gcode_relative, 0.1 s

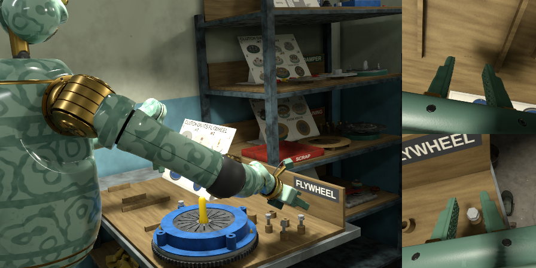R 664 -353 112, 78 -23 -58, -29 -96 0, 31. L 550 152 185, -1 0 -100, 30 95 0, 40. Base. Camera -384 -945 577, 72 67 -19, 67 -74 -7

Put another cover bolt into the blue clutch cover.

G4 P0
